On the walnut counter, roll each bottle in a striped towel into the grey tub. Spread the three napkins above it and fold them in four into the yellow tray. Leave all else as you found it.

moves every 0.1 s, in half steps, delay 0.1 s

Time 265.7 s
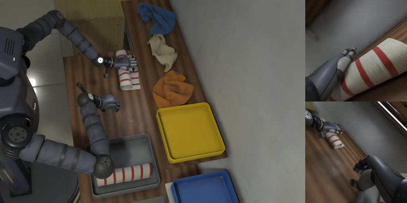C557 R492853460508600505583491555026t515526624i521567625m504567625r488568622l473570609e494809366 L521889547550586511416551482029t555396574i527357597m504346602r482355597l460377585e418811560

L518510503
L515508503t502501500
L513508502
L509510502t502501501
L504510501t503501501
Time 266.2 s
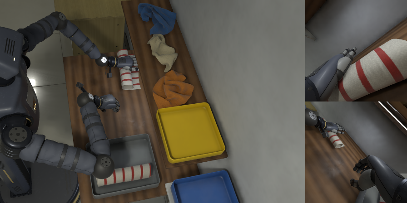C557 R492853460508600505583491555026t515526624i521567625m504567625r488568622l473570609e494809366 L525889548550586511416551482030t557397574i527357597m504346602r482355597l460377585e421812559

Lt502500501
Lt497499500
Lt496498500
L498506499t496498500
L498502499
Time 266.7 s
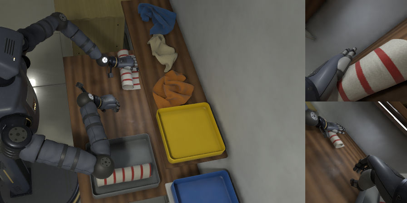C557 R492853460508600505583491555026t515526624i521567625m504567625r488568622l473570609e494809366 L525889548550586511416551482029t556396574i527357597m504346602r482355597l460377585e421812559

L496494499501502498500t499500500
L491484498t497499500
L480478497501502498500t499500500
L463478493t502500500
L444484488
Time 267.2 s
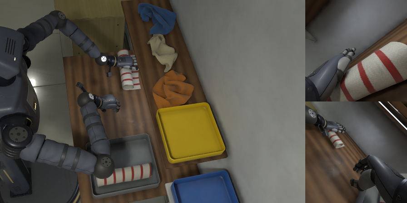C557 R492853460508600505583491555026t515526624i521567625m504567625r488568622l473570609e494809366 L522886547550586511416552484029t553395574i527357597m504346602r482355597l460377585e416809562

L427490484e452482522
L421498482t501500500e449484519
L423502483e449492515
L432508485500502500500e457494511
L450510488t498499500
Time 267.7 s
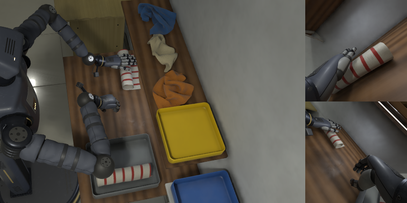C557 R492853460508600505583491555026t515526624i521567625m504567625r488568622l473570609e494809366 L503885543551585511416552484030t557396574i527357597m504346602r482355597l460377585e403806566

L469512492t496499500
L485510497
L494508498t502501500
Lt502501500
L500500500
